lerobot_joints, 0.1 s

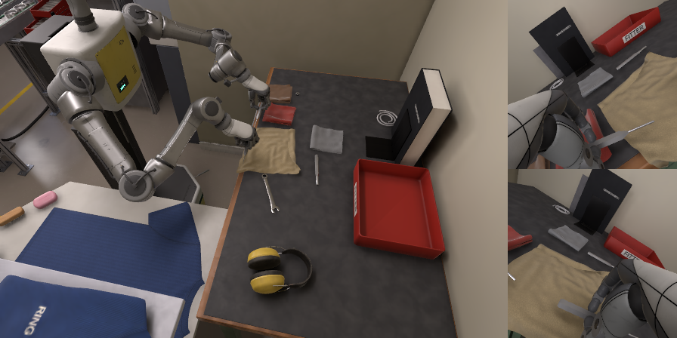R joints 42 41 -41 120 27 -89 65, 652 -153 993, 9 10 -99, 100 -1 9, 0, tips 17 37 122, 20 60 123, 7 48 69, -11 46 62. L joints 56 39 -58 115 29 -86 75, 664 68 992, 9 -6 -99, -99 6 -9, 0, tips 18 -39 122, 19 -61 124, 7 -48 69, -11 -47 60. Torso joints 751. Base. Camera 826 -907 1820, -12 61 -78, 98 18 -1
{"right_j1.pos": 41.6, "right_j2.pos": 40.5, "right_j3.pos": -41.3, "right_j4.pos": 120.3, "right_j5.pos": 26.7, "right_j6.pos": -89.1, "right_j7.pos": 64.9, "right_grip.pos": 0, "right_thumb_x.pos": 17.5, "right_thumb_y.pos": 37.4, "right_thumb_z.pos": 122.2, "right_index_x.pos": 19.5, "right_index_y.pos": 59.6, "right_index_z.pos": 123.4, "right_middle_x.pos": 7.1, "right_middle_y.pos": 47.6, "right_middle_z.pos": 69.1, "right_ring_x.pos": -10.7, "right_ring_y.pos": 45.8, "right_ring_z.pos": 62.2, "left_j1.pos": 55.7, "left_j2.pos": 38.7, "left_j3.pos": -58.5, "left_j4.pos": 115.1, "left_j5.pos": 28.9, "left_j6.pos": -86.1, "left_j7.pos": 74.8, "left_grip.pos": 0, "left_thumb_x.pos": 17.8, "left_thumb_y.pos": -39.4, "left_thumb_z.pos": 122.4, "left_index_x.pos": 19.1, "left_index_y.pos": -61.1, "left_index_z.pos": 123.8, "left_middle_x.pos": 7.2, "left_middle_y.pos": -48.5, "left_middle_z.pos": 68.7, "left_ring_x.pos": -11.1, "left_ring_y.pos": -46.6, "left_ring_z.pos": 60.3, "t1.pos": 751.0, "forward.pos": 0.0, "left.pos": 0.0, "turn_left.pos": 0.0}

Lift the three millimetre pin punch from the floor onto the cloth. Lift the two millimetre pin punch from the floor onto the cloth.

{"right_j1.pos": 41.6, "right_j2.pos": 40.5, "right_j3.pos": -41.3, "right_j4.pos": 120.3, "right_j5.pos": 26.8, "right_j6.pos": -89.1, "right_j7.pos": 64.9, "right_grip.pos": 0, "right_thumb_x.pos": 17.4, "right_thumb_y.pos": 41.5, "right_thumb_z.pos": 121.1, "right_index_x.pos": 20.2, "right_index_y.pos": 55.4, "right_index_z.pos": 121.3, "right_middle_x.pos": 7.0, "right_middle_y.pos": 47.7, "right_middle_z.pos": 69.9, "right_ring_x.pos": -10.7, "right_ring_y.pos": 45.9, "right_ring_z.pos": 62.2, "left_j1.pos": 55.7, "left_j2.pos": 38.7, "left_j3.pos": -58.4, "left_j4.pos": 115.2, "left_j5.pos": 28.9, "left_j6.pos": -86.2, "left_j7.pos": 74.8, "left_grip.pos": 0, "left_thumb_x.pos": 15.8, "left_thumb_y.pos": -45.6, "left_thumb_z.pos": 119.7, "left_index_x.pos": 20.2, "left_index_y.pos": -56.8, "left_index_z.pos": 121.8, "left_middle_x.pos": 7.2, "left_middle_y.pos": -48.5, "left_middle_z.pos": 68.1, "left_ring_x.pos": -11.1, "left_ring_y.pos": -46.6, "left_ring_z.pos": 60.7, "t1.pos": 751.1, "forward.pos": 0.1, "left.pos": -0.1, "turn_left.pos": 0.0}
